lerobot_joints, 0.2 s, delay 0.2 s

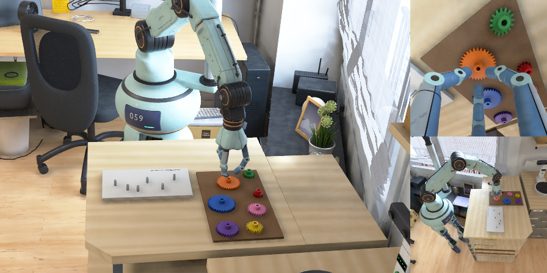R joints -46 46 82 -4 47 -5, 414 434 63, 4 3 -100, 59 81 5, 26, tips 0 -21 147, 18 11 147, -19 11 146. Torso joints 321. Base. Camera 1882 794 1042, -83 -25 -50, -32 94 6
{"j1.pos": -46.3, "j2.pos": 45.5, "j3.pos": 82.4, "j4.pos": -4.3, "j5.pos": 46.8, "j6.pos": -4.8, "grip.pos": 19, "thumb_x.pos": 0.0, "thumb_y.pos": -21.2, "thumb_z.pos": 146.6, "index_x.pos": 18.0, "index_y.pos": 10.5, "index_z.pos": 146.6, "middle_x.pos": -18.7, "middle_y.pos": 10.6, "middle_z.pos": 146.2, "t1.pos": 321.2, "forward.pos": 0.0, "left.pos": 0.0, "turn_left.pos": 0.0}

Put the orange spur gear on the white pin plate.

{"j1.pos": -46.3, "j2.pos": 46.5, "j3.pos": 82.6, "j4.pos": -4.4, "j5.pos": 45.4, "j6.pos": -4.7, "grip.pos": 19, "thumb_x.pos": 0.0, "thumb_y.pos": -21.3, "thumb_z.pos": 146.5, "index_x.pos": 18.1, "index_y.pos": 10.6, "index_z.pos": 146.3, "middle_x.pos": -19.0, "middle_y.pos": 10.7, "middle_z.pos": 146.3, "t1.pos": 321.3, "forward.pos": 0.0, "left.pos": -0.2, "turn_left.pos": 0.0}
